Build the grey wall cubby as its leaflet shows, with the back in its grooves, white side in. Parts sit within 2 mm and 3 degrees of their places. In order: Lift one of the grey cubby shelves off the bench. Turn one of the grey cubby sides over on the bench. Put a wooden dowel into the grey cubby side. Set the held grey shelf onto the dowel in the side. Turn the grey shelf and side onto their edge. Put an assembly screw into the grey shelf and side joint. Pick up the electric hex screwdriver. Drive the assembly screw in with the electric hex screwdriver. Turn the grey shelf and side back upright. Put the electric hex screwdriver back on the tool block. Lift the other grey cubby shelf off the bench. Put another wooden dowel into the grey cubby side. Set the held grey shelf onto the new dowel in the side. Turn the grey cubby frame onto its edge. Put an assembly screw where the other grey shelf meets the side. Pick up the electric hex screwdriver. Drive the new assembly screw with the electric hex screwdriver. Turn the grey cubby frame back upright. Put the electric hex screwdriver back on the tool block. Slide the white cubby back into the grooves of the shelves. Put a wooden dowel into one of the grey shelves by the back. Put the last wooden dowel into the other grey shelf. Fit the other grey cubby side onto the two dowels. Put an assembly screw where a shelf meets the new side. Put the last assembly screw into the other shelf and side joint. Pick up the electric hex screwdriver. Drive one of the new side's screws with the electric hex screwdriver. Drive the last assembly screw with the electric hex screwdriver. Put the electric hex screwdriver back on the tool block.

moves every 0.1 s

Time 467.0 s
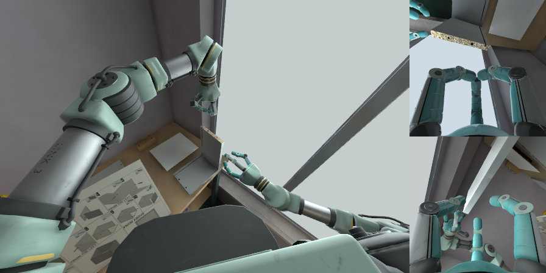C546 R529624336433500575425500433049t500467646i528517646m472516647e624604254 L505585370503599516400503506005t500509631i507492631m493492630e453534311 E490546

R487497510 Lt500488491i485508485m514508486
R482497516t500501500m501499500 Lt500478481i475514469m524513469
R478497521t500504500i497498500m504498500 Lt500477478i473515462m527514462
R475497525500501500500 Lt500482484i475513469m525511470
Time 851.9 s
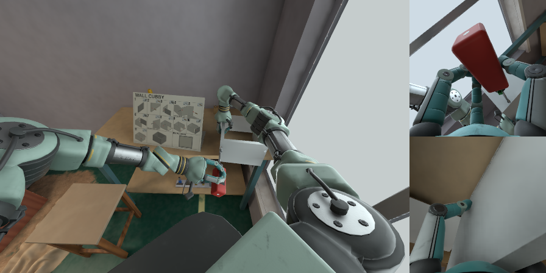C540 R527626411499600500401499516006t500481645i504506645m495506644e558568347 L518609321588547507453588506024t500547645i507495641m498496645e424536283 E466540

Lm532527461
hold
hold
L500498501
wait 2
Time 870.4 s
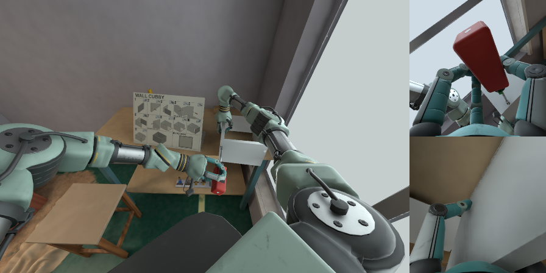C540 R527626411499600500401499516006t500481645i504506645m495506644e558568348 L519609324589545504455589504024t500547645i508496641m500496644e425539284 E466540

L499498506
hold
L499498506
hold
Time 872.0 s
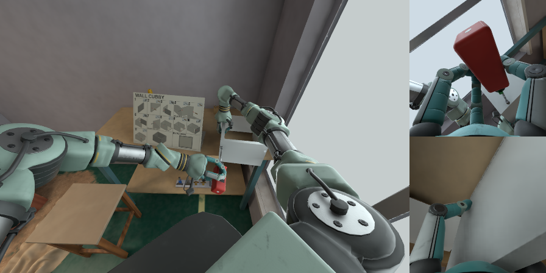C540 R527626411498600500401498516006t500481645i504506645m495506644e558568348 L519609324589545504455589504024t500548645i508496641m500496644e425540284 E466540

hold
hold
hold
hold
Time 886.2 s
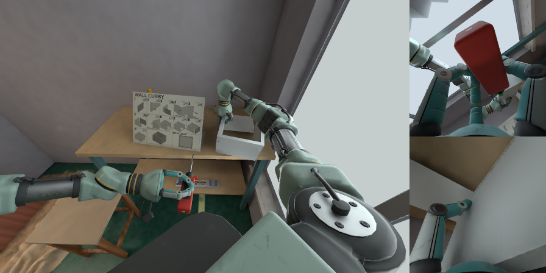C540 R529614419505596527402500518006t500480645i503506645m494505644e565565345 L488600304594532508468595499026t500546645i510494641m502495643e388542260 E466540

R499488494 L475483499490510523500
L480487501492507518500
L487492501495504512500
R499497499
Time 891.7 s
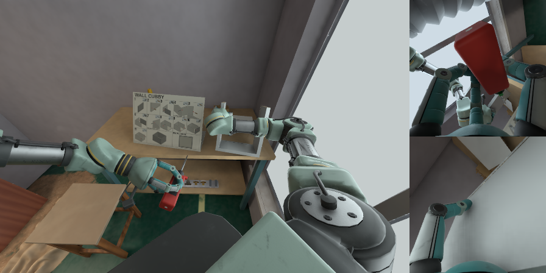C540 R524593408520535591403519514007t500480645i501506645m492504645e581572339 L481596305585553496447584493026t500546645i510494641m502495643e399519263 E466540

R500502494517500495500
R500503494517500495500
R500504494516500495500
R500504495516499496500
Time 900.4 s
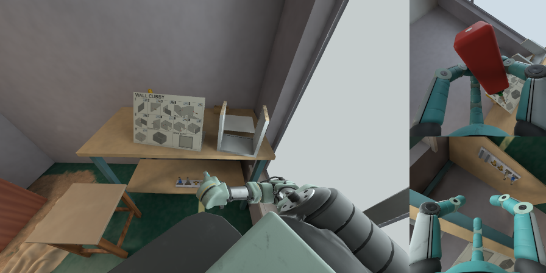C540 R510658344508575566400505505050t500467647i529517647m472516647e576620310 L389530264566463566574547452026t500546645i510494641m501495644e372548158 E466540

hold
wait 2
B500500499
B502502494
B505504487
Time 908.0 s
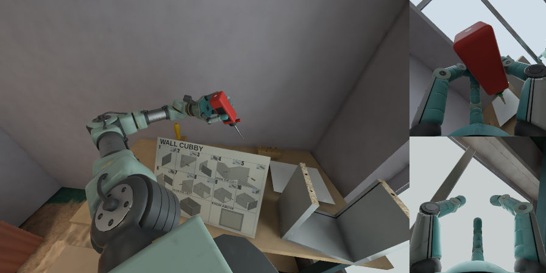C536 R621660211566575491508505600050t500467647i529517647m472516647e584621147 L520545355582475449456529415026t500545644i510493640m501494643e417561341 E557536

L442532540494486516500m536528447e471511471
L441532539493486516500i464522463e474507472
L440532538492485516500e476504473
L440533537491484515500
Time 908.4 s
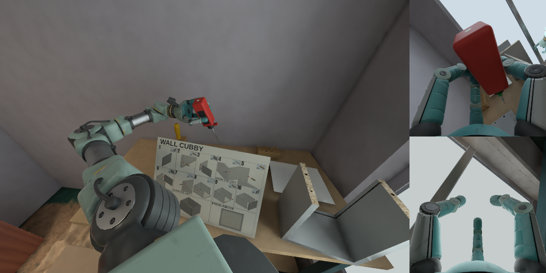C536 R621660211566575491508505600050t500467647i529517647m472516647e585621147 L503556368592486463465516408026t500545644i510493640m501494643e408564332 E557536

L440533536491484515500i464522462
L440532536491484515500
L441532535491484515500e489493488
L441533535491484516500e492493491
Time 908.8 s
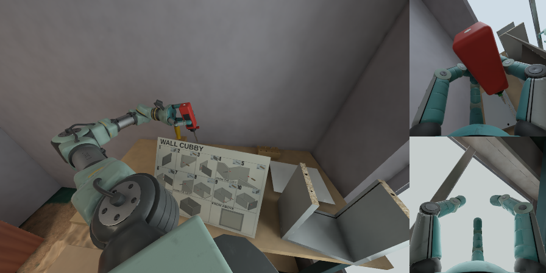C536 R621660211566575491508505600050t500467647i529517647m472516647e585621147 L488566379597496478478504403026t500545644i510493641m501494643e403563326 E557536

L444534535491485515500
L446535534492486515500
L455531530493488512500
L465525523495491510500
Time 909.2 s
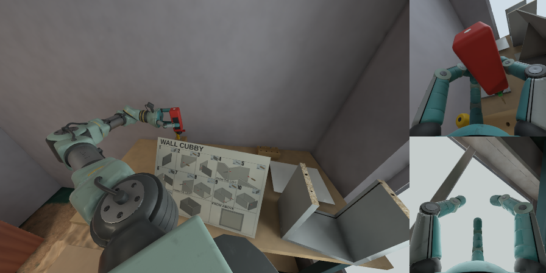C536 R621660211566575491508505600050t500467647i529517647m472516647e585621147 L469579391599512494495492400026t500545644i510493641m501494643e402561325 E557536

L478515515
L489507507499497504500
hold
hold
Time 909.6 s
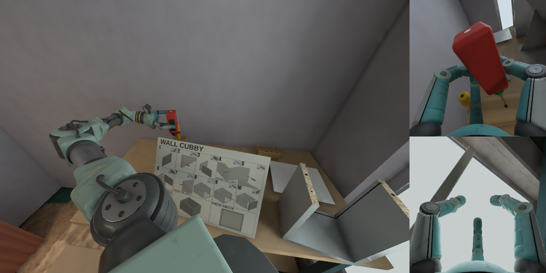C536 R621660211566575491508505600050t500467647i529517647m472516647e585621146 L464583395599517499500490401026t500545644i510493641m501494643e403559327 E557536

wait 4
L500497499
hold
hold
hold
L500501498
L499504497501500499500
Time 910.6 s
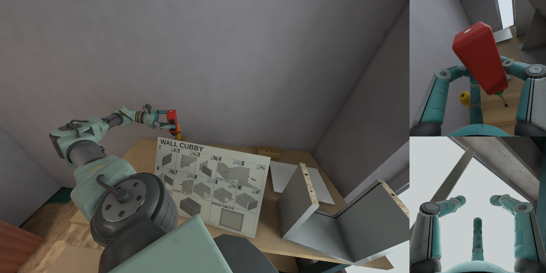C536 R621660211566575491508505600050t500467647i529517647m472516647e585621146 L464583396598517499501490401026t500545644i510493641m501494643e403559327 E557536

L499508496
L499510496502500499500e500509499
L499510497
L499511497
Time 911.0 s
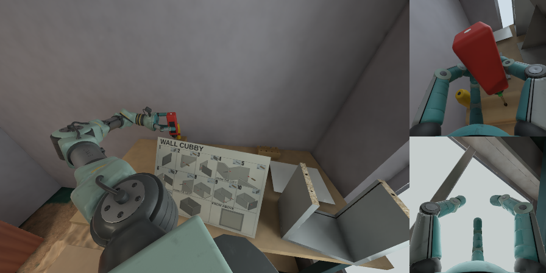C536 R621660211566575491508505600050t500467647i529517647m472516647e585621147 L463586395599517499501491400026t500545644i510493641m501494643e403561327 E557536

L499514498
L500520498
L500528499
L500534499
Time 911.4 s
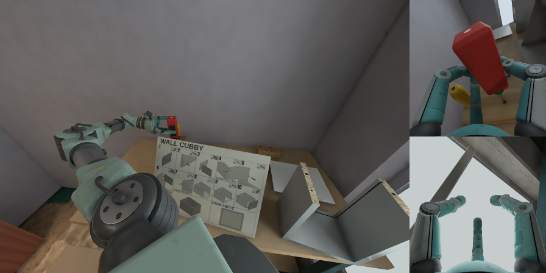C536 R621659211566575491508505600050t500467647i529517647m472516647e585621147 L463592395599516499501492400026t500545644i510493641m501494643e404563328 E557536

L500534499e510515508
L500528498
L500518498m537528446
hold
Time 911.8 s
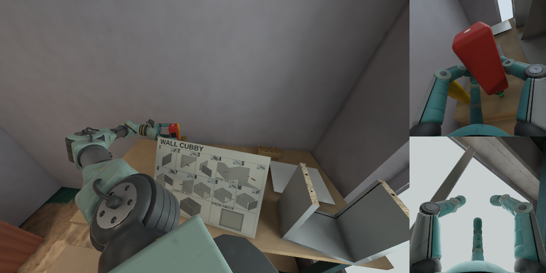C536 R621660211566575491508505600050t500467647i529517647m472516647e585621146 L463602395599516499501492400026t500545644i510493641m501494643e407567329 E557536

hold
hold
Lm536528445
hold
L500498499t500461486i471519473m532523461
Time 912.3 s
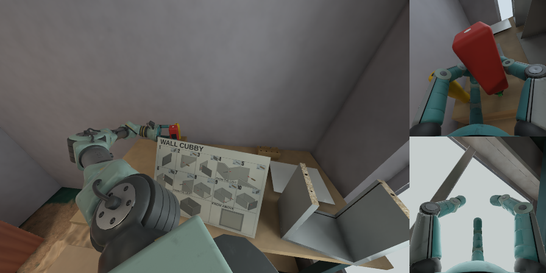C536 R621660211566575491508505600050t500467647i529517647m472516647e585621146 L463604395599517499501492400026t500545644i510493641m501494644e407568330 E557536

Lt500486498i488507493m513510490
Lt500501500i500500501m499500500
L500498498501500500500t500503500i501499500m499500500
Lt500503500i503499500m498500499
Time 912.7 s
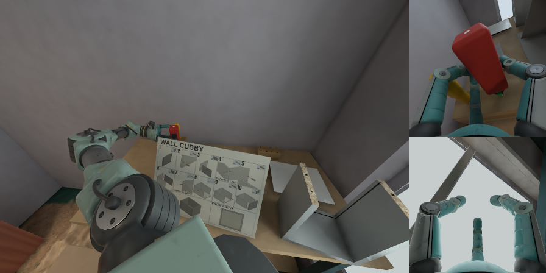C536 R621660211566575491508505600050t500467647i529517647m472516647e585621147 L463603395599516499501492400031t500548645i511491642m499492645e407568330 E557536

Lt500503500i503498500m498499499
L499499498t500512501i520489503m481493501
Lt500516501i525487504m465484501
Lt500511501i523488504m462484501
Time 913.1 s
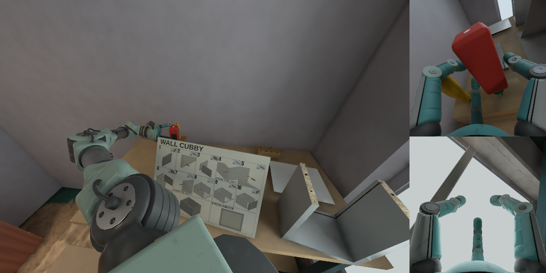C536 R621660211566575491508505600050t500467647i529517647m472516647e585621147 L463604395599517499501492400056t500558646i525484644m485486646e407568330 E557536

Lt500502501i515493502m474490501
Lt500495501m488496500
L500498498t500493500
L500498497t500493500i502499500m499500500
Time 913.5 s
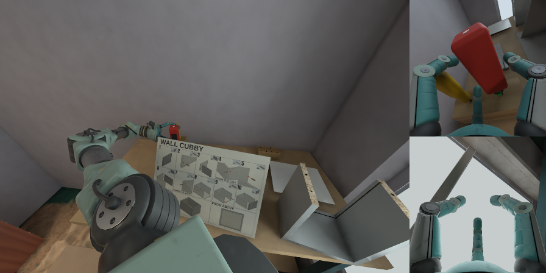C536 R621660211566575491508505600050t500467647i529517647m472516647e585621147 L463604395599517499501492400083t500557646i540477646m460476646e407568330 E557536

Lt500493500
L500498496t500493500
Lt500493500
L500498496
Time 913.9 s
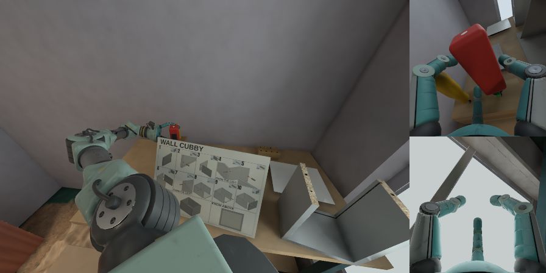C536 R621660211566575491508505600050t500467647i529517647m472516647e585621147 L463603394599517499501492400079t500549646i540477646m460476646e406568329 E557536

hold
hold
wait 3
L493497498
L485496498
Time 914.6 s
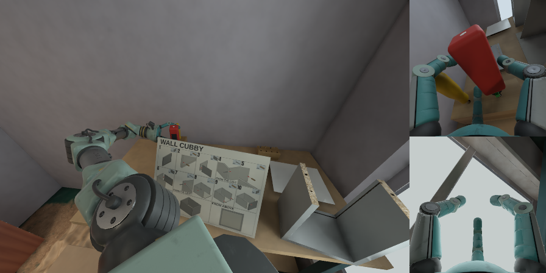C536 R621660211566575491508505600050t500467647i529517647m472516647e585621147 L463603394599517499501492400077t500547646i540477646m460476646e406568329 E557536

L472494499503500501500
L463492499506500503500
L461491499513500508500
L464492498520500512500
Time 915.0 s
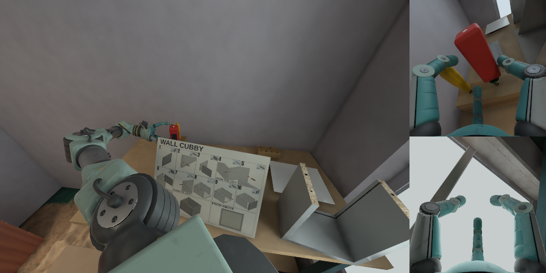C536 R621660211566575491508505600050t500467647i529517647m472516647e585621147 L454602394598519500501497400077t500547646i540477646m460476646e406566328 E557536

L470494498527500517500e483487481
L475495499531502520500t500496500i496502500m504502500e483486479
L478496501532503523500t500488500i490506500m510506500e483486477
L480497503532505525500t500488500i490506500m510506500e486483481
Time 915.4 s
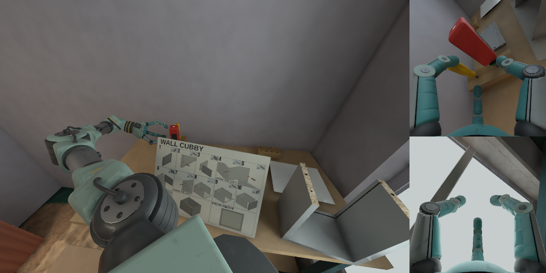C536 R621660211566575491508505600050t500467647i529517647m472516647e585621147 L446601394593536507497526403070t500543647i538478646m462478646e401562323 E557536

L482499504531506526500t500488500i490506500m510506500
L483500505530507527500t500488500i490506500m510506500
L484501505529509528500t500488500i490506500m510506500
L484502505528510529500t500489500i490506500m510506500
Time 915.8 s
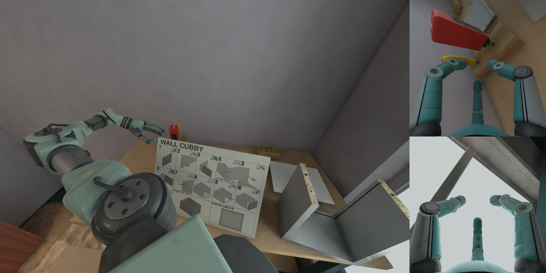C536 R621660211566575491508505600050t500467647i529517647m472516647e585621147 L440603396581557516480552417041t500527647i525485647m475485647e397557318 E557536

L486502506527511528500t500495498i494504498m506504498
L487503506525511527500t500481491i476514487m524514487e494487489
L490502505520510522500t500499500i497501500m503502500
L492502503515508517500t500485494i481510490m518510490
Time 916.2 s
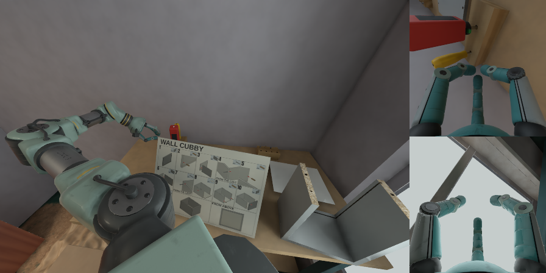C536 R621660211566575491508505600050t500467647i529517647m472516647e585621147 L435604399565572525455562436005t500512642i509495640m491495640e395552314 E557536

L495500501509505510500t500508505i509495506m491495506
hold
hold
L500499499501500501500
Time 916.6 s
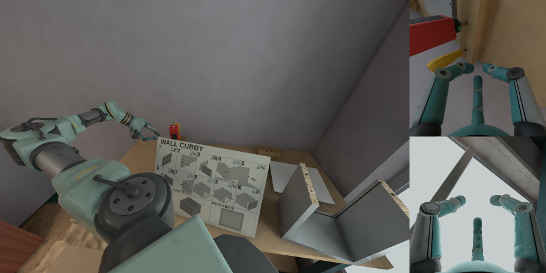C536 R621660211566575491508505600050t500467647i529517647m472516647e585621147 L434605400559575528447563443018t500518646i514492645m486492645e394550313 E557536

hold
hold
hold
hold
R500496499e500497500 L499495499e500497501
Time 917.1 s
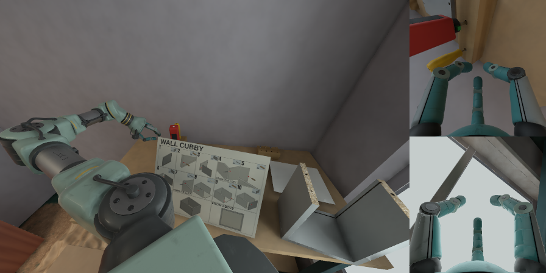C536 R621660211566575491508505600050t500467647i529517647m472516647e585621147 L434605400559576529447563443024t500520647i517490646m483490646e394550313 E557536

R500490499e500491500 L499489499e500492501
R500482499e500483500 L499481499e500484501
R500474499e500476500 L500473498e500476500
R500467499e499472501 L500466498e500470500
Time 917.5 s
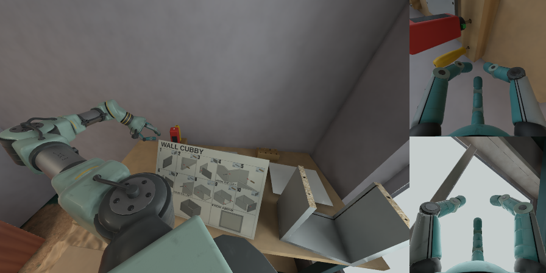C536 R621660211566575491508505600050t500467647i529517647m472516647e585621147 L434605400559576529447563443024t500520647i517490646m483490646e394550313 E557536

R500462499e499470501 L500461498e500466500
R499463499e499470501 L500462499e500466501
R499466499e500470501 L500465499e501467501
R499470499e500470500 L500469499e501470501
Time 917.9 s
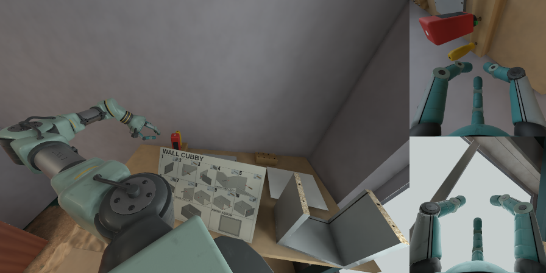C536 R621658211566575491508505600050t500467647i529517647m472516647e585622147 L434603400559576529447563443024t500520647i517490646m483490646e394549313 E557536

R500470499e500470500 L500470499e500471501
R500470499e500470500 L500469498e500471501
R500469498e500470500 L500469498e500470500
R500470498e500470500 L500469498e500470500
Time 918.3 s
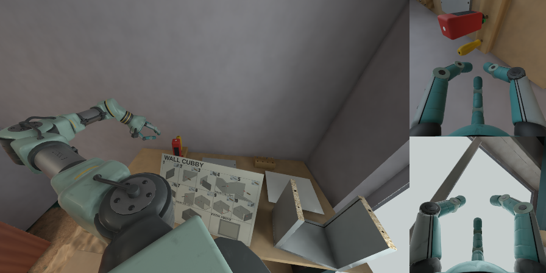C536 R621658211566575491508505600050t500467647i529517647m472516647e585623147 L434603400559576529447563443024t500520647i517490646m483490646e394551313 E557536

R500469498e500470500 L499468498e500470501
R500469499e500470501 L499468499e500470501
R500469499e500470501 L499468499e500470501
R500470499e500470501 L500470499e500471501
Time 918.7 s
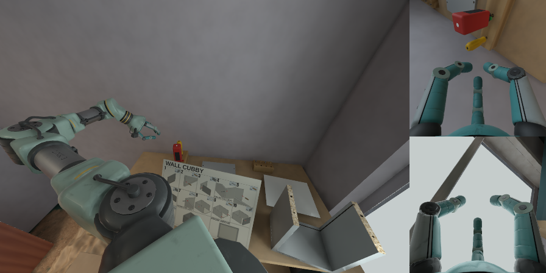C536 R621658211566575491508505600050t500467647i529517647m472516647e585623147 L434603400559576529447563443024t500520647i517490646m483490646e394550313 E557536

R500473499e500470500 L500472498e500472501
R500477499e501470500 L500477498e500475501
R499484499e501478500 L500483498
R499491499e500487500
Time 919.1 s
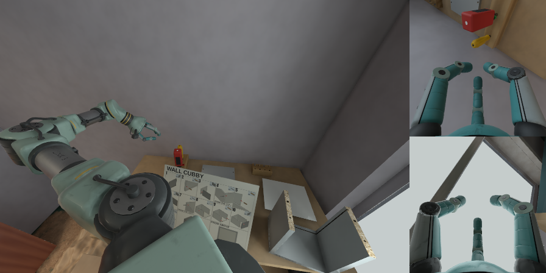C536 R621660211566575491508505600050t500467647i529517647m472516647e585622147 L434605399559576529447563443024t500520647i517490646m483490646e394551313 E557536

hold
hold
hold
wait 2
L499498499502501501500
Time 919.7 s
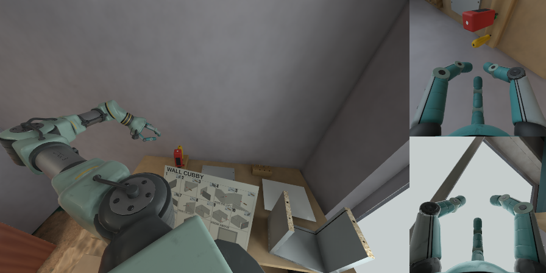C536 R621660211566575491508505600050t500467647i529517647m472516647e585621147 L434605400559576529447563443024t500520647i517490646m483490646e394550313 E557536

L498500500505504504500
L496502501509507508500e500492499
L495503503513511512500e501486500
L494504504517515517500e501481499
